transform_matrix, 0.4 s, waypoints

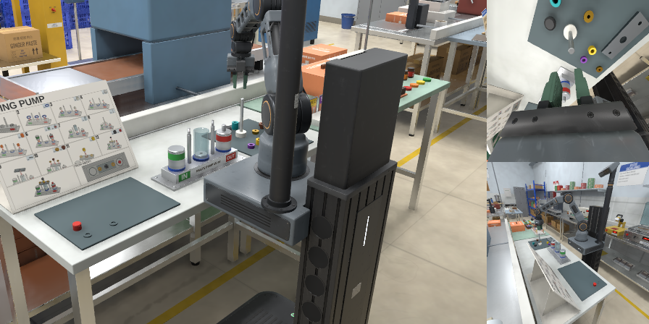R 461 -262 211, 0 1 -100, -74 -67 0, 24. Base. Camera -704 1056 730, 59 -69 -43, -75 -66 4
matrix: 0.670 -0.742 -0.001 0.461 -0.742 -0.670 0.007 -0.262 -0.006 -0.004 -1.000 0.211; gripper: 0.024
base: 0.000 0.000 0.000

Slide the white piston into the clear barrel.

matrix: 0.684 -0.730 -0.002 0.469 -0.730 -0.684 0.006 -0.287 -0.006 -0.002 -1.000 0.176
